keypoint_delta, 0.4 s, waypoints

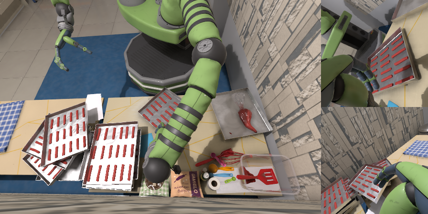R -455 528 584, 56 59 -58, -75 6 -66, 118, tips 15 -28 141, 23 110 144, 6 110 144. L -85 679 218, -37 90 24, -38 8 -92, 56, tips 15 -5 146, 23 -76 144, 6 -76 144. Camera 1117, -8 87 49, 100 9 0

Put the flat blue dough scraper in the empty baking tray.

R500500500500500500500500500 L466544503499498500500499500i500500501m500499501
